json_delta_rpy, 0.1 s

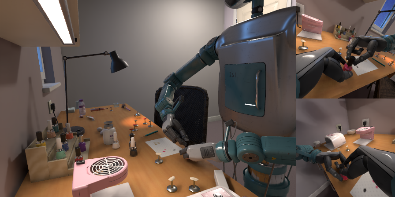R 383 -7 59, -45 64 -62, 82 58 0, 2, tips 15 34 124, 16 58 125, 6 44 65. L 378 -1 21, 0 -88 -47, -100 0 0, 10, tips 16 -30 123, 15 -65 125, 6 -45 63. Camera 668 566 339, -25 -95 -17, -96 26 -5

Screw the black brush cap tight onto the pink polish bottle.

{"right": {"position": {"x": -1.0, "y": 0.5, "z": 0.6}, "rotation": {"roll": 0.0, "pitch": 0.0, "yaw": -3.1}, "grip": 0.00}, "left": {"grip": 0.00}}
